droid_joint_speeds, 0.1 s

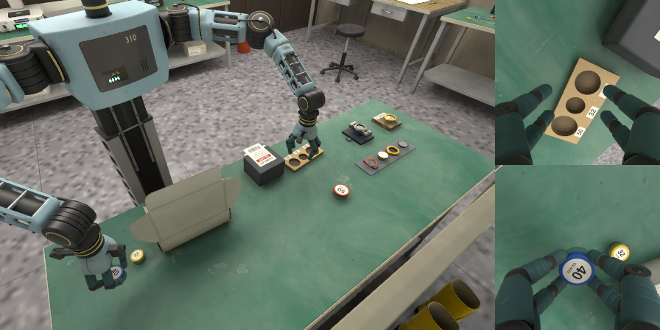R joints 86 62 -110 94 -94 66 76, 474 -337 108, 1 0 -100, -74 67 0, 22, tips 19 -19 130, 19 19 131, -19 19 131, -19 -20 131. L joints 88 48 -122 65 104 -60 31, 537 385 79, -1 0 -100, -95 -30 1, 60, tips 19 38 131, 19 -38 131, -19 -38 131, -19 38 131. Torso joints 782. Base. Camera 907 -304 752, -49 51 -70, 73 69 -1

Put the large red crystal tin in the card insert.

[-0.03, 0.55, -0.08, 1.02, -0.45, 0.05, 0.02, 0.94, 0.000, 0.000, 0.000, 0.000, 0.000, 0.000, 0.000, 0.000, 0.000, 0.000, 0.000, 0.000, -0.01, -0.01, 0.00, -0.02, 0.01, 0.00, -0.01, 0.46, 0.000, 0.000, 0.000, 0.000, 0.000, 0.000, 0.000, 0.000, 0.000, 0.000, 0.000, 0.000, 0.000, 0.000, 0.000, 0.00]
